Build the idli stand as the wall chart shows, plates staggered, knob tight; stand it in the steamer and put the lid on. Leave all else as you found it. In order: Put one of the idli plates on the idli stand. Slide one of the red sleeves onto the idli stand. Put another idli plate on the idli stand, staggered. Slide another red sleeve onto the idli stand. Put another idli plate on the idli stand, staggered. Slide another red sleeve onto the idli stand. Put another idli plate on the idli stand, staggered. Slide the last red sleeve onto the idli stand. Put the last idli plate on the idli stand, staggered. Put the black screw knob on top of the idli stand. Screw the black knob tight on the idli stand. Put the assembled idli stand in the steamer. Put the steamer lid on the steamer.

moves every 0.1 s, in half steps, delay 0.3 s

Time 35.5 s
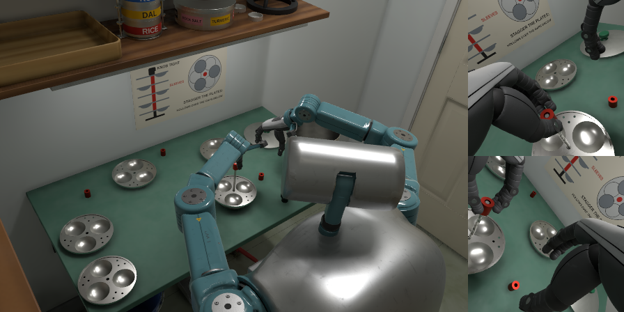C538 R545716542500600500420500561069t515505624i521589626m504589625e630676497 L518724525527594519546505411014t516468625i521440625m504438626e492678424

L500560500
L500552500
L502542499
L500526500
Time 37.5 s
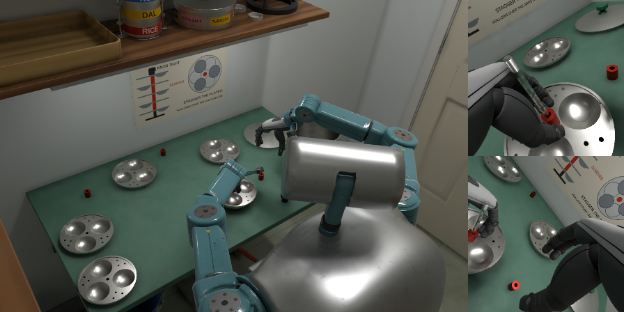C538 R545716542500600500420500561069t515505624i521589626m504589625e630676497 L516746524527594519546505411036t515478624i521428625m504428625e495688423

L478488490
L490494494
hold
hold
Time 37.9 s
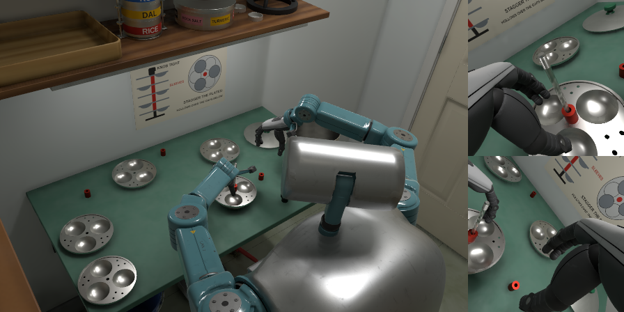C538 R545716542500600500420500561069t515505624i521589626m504589625e630676497 L510742521527594519546505411068t515495625i521411625m504411625e485686421

hold
R485498495498500501500 L486500492500498500500
R464494486 L468500481498496501500
R439490475498502501500 L444502467497494502500e448508474
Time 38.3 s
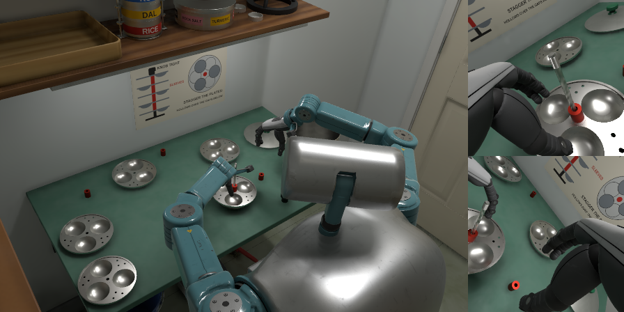C538 R545716542500600500420500561069t515505624i521589626m504589625e630676497 L509742520527594519546505411070t515496624i521411625m504411625e484686421

R419488468498504504500 L428500459496494505500e436510465
R409488462496504505500 L416500451494492506500e430502459
R406492462495504503500e425494511 L414500450493492504500e434494457
R404494461495504503500e421494506 L411502450493492504500e440492456
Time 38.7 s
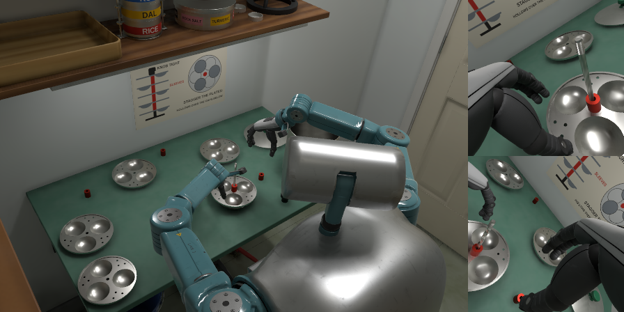C538 R533714537498600498421500562069t515505624i521589626m504589625e621676499 L498742514525595518549504413070t515496624i521411625m504411625e474687415

R404498461498504504500e419498503 L411500450494492506500e445492456
R406506462498504504500e420504498 L413500449494490506500e448492454
R410512464496504505500e423506494 L414500450493490504500e452490454
R419532468496506505500 L414502450493492504500e458490455
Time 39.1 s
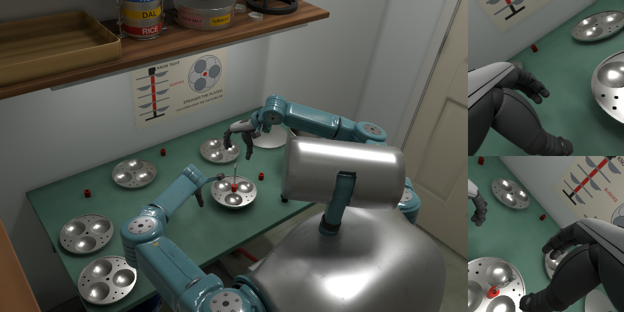C538 R512713528496600495423500564069t515505624i521589626m504589625e604675501 L479742503520597516555502416070t515496624i521411625m504411625e460685406

R430554471496506505500 L414502450494492506500e461492453
R439572475496504505500 L415500452494492506500e465490455
R443582477498504504500 L420500454493492504500
R446584478498504504500 L438500464495494503500
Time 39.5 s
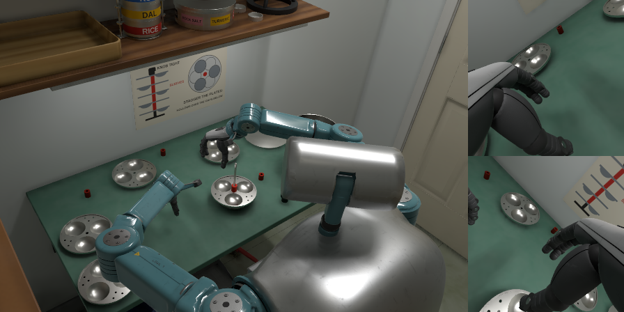C538 R495719521493599492426500567069t515505624i521589626m504589625e588678498 L460742492515598513560501420070t515496624i521411625m504411625e451684396

R449578479498504504500 L461500476497496502500
R460560484498502504500 L482500489
R475540489
R488520495499502503500
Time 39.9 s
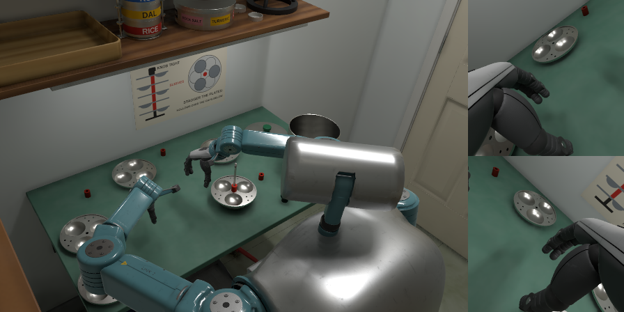C538 R483737516491599489428501569069t515505624i521589626m504589625e577687493 L446742484512599510564500423070t515496624i521411625m504411625e446682389

L500500500
hold
hold
hold
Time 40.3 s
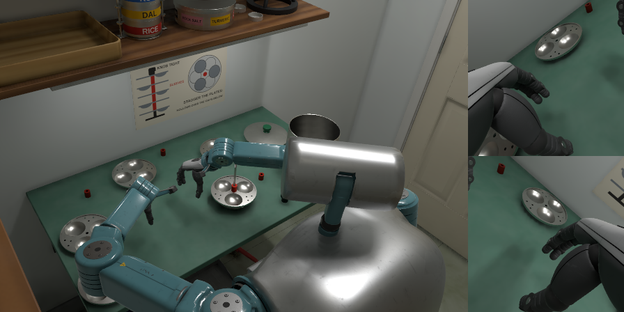C538 R479742515489599488428500570069t515505624i521589626m504589625e574690491 L446742484512599510564500423070t515496624i521410625m504411625e445682388

hold
B503500500
B512500500
B525500500
B538499500
B548499500
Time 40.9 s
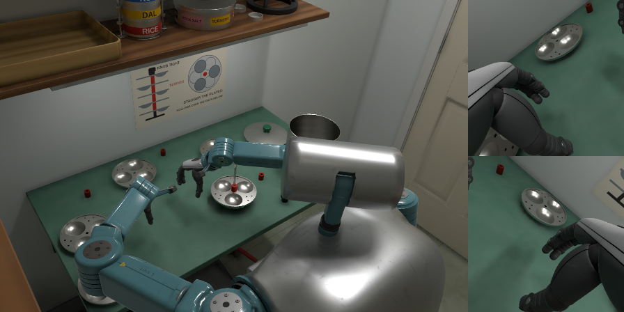C538 R478742516489599489428500570069t515505624i521589626m504589625e573690493 L445742485512599510564500423070t515496624i521411625m504411625e444682390

B555500500
B559500500
B561500500
B560500500
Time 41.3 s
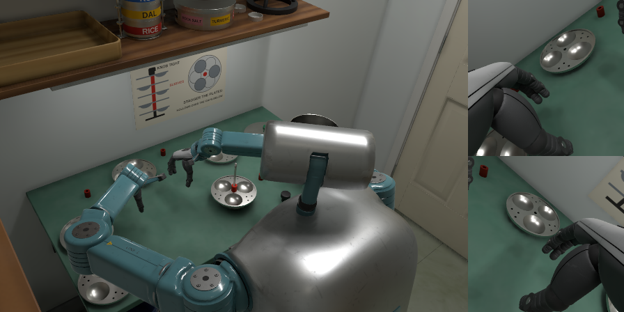C538 R466742532489599489429500570069t515505624i521589626m504589625e561690509 L432742501512599510564500423070t515496624i521411625m504411625e432682406

B555500500
B548500500
B540500500
B529500500
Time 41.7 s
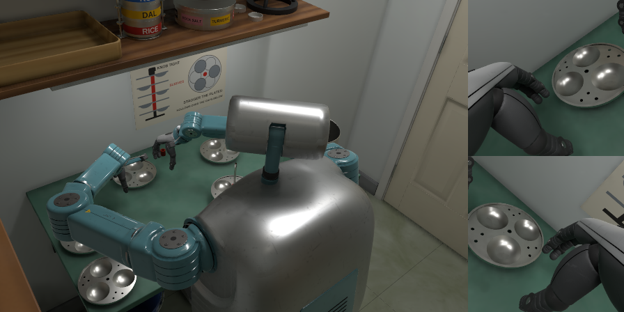C538 R449743554489599488428500570069t515505624i521589626m504589625e544690530 L416743523512599509564499423070t515496624i521410625m504411625e416682427

B516500500
hold
hold
R502498499
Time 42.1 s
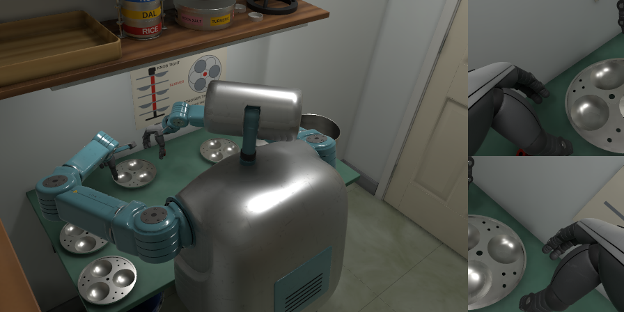C538 R441743565489599488428500570069t515505624i521589626m504589625e536690541 L407743534512599509564499423070t515496624i521410625m504411625e407682438

hold
hold
hold
R500510500 L501510502
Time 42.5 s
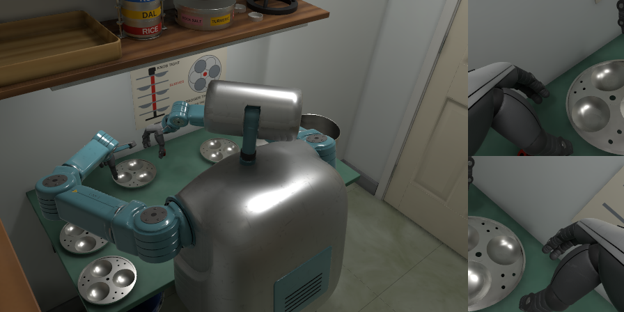C538 R441742564489599489428500570069t515505624i521589626m504589625e536690540 L408742533512599510564500423070t515496624i521410625m504411625e408682437

R497524499 L500524504
R495540499 L500538504
R495548499 L503546505
R494546497 L505548504
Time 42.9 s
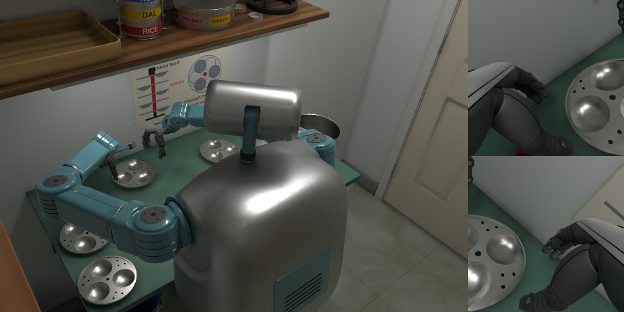C538 R441745564489599488428500570069t515505624i521589626m504589625e536691540 L408745534512599510564500423070t515496624i521410625m504411625e408684438

R496538498 L505540504
R494526494 L506526506
R493514492 L507514508
R491504492 L507504508
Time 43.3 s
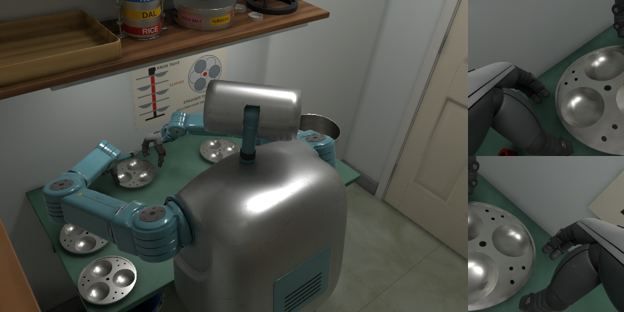C538 R440754564489599488428500570069t515505624i521589626m504589625e534696537 L408754535512599510564499423070t515496624i521410625m504411625e411689440

R491502492 L509500508
R492500493 L508500507
R494500494 L507500505
Li501501500
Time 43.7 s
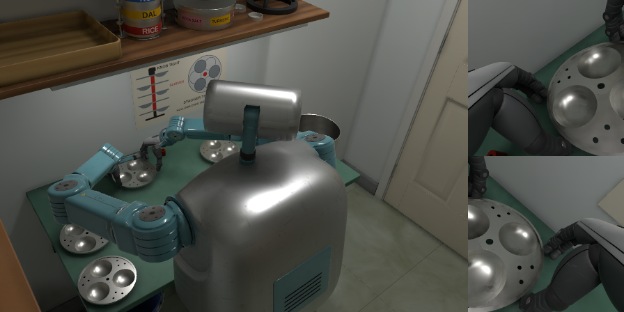C538 R438756562489599489429500570070t515505624i521589626m504589625e532697536 L410756536512599510564500423070t515496624i521410625m504411625e412690442

R495500496
Lt503499500
Rt503500501 Li502501500
R498498497 L505498504t504498500
